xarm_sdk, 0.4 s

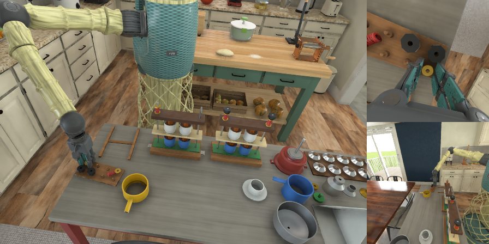R 667 -452 872, 0 0 -100, -35 -94 0, 30. Camera 1343 -193 1674, -73 19 -66, 19 98 7
arm.set_servo_cartesian([667.0, -451.8, 871.8, -179.8, 0.1, -20.4])
arm.set_gripper_position(228)

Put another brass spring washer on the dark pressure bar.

arm.set_servo_cartesian([667.4, -451.1, 872.1, -179.8, 0.1, -20.4])
arm.set_gripper_position(117)
